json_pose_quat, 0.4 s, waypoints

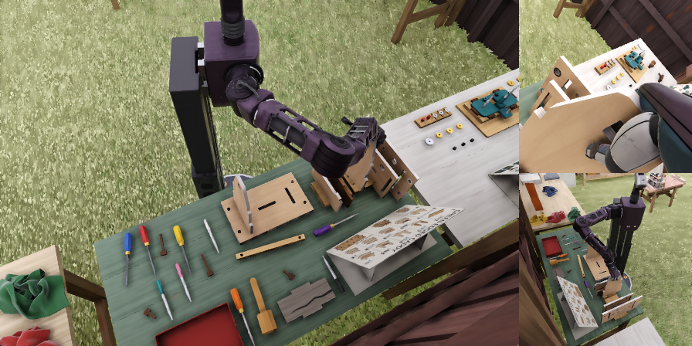R 505 -171 328, 0 0 -100, 84 54 0, 6, tips 15 27 104, 19 47 105, 7 44 104, -11 40 102, -23 42 92. Base. Camera 41 -815 1300, 6 49 -87, 100 -10 1
{"arm": {"position": [0.505, -0.171, 0.328], "rotation": [0.000, 0.481, 0.876, 0.002], "gripper": 0.006, "thumb": [0.015, 0.027, 0.104], "index": [0.019, 0.047, 0.105], "middle": [0.007, 0.044, 0.104], "ring": [-0.011, 0.040, 0.102], "little": [-0.023, 0.042, 0.092]}, "base": [0.000, 0.000, 0.000]}

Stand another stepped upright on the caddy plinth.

{"arm": {"position": [0.496, -0.085, 0.418], "rotation": [-0.003, 0.426, 0.905, 0.000], "gripper": 0.000, "thumb": [0.017, 0.060, 0.086], "index": [0.016, 0.027, 0.095], "middle": [0.005, 0.036, 0.100], "ring": [-0.009, 0.035, 0.099]}}
